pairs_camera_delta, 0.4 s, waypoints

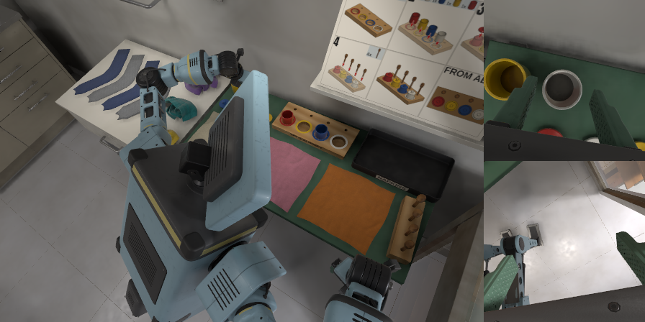R 291 342 779, 15 50 85, 58 66 -48, 110. L 23 -342 1290, 37 13 92, 82 42 -39, 59. Base. Camera 1813, -15 -50 -85

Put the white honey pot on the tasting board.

R: position x=+0 y=+0 z=+0 | L: position x=+5 y=+14 z=+28 | base forward=+0 left=+0 turn_left=+0.0
